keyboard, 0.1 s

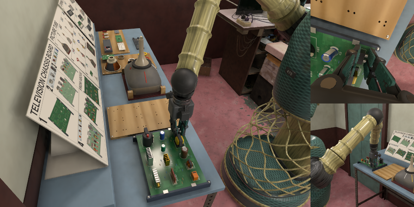R 101 619 563, 0 100 -1, 97 0 25, 19. Camera 658, 1 65 76, 100 -2 0

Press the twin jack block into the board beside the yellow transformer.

> f3 x19
